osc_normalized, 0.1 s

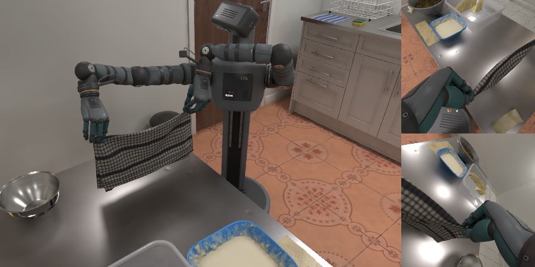R 552 -427 252, 17 -12 -98, 74 67 4, 0, tips 16 38 125, 22 51 126, 4 48 126, -13 47 122, -28 49 109. L 314 -185 253, -7 -54 -84, -84 -42 34, 0, tips 14 -40 125, 20 -47 125, 4 -51 126, -12 -47 122, -27 -49 109. Camera 1356 23 832, -83 -12 -55, -14 99 -1

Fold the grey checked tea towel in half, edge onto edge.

[-0.001, -0.001, -0.045, 0.001, 0.020, 0.000, 0.99, 0.000, 0.000, 0.000, 0.000, 0.000, 0.000, 0.000, 0.000, 0.000, 0.000, 0.000, 0.000, 0.000, 0.000, 0.000, -0.001, -0.001, -0.025, 0.001, 0.020, 0.000, 1.00, 0.000, 0.000, 0.000, 0.000, 0.000, 0.000, 0.000, 0.000, 0.000, 0.000, 0.000, 0.000, 0.000, 0.000, 0.000]
